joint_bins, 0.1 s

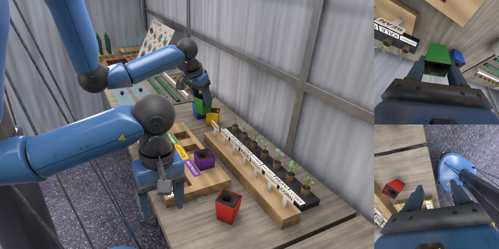R joints 2 -28 134 0 -106 -102, 260 -222 1002, 0 0 -100, -98 -17 0, 67. L joints 8 1 105 -7 -87 19, 504 302 992, 31 16 -94, -47 88 0, 55. Torso joints 845. Base. Camera 218 -656 1457, 20 84 -50, 97 -23 -1

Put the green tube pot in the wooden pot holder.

128 128 128 128 128 128 181 123 117 139 130 128 122 144 128 128 128 128
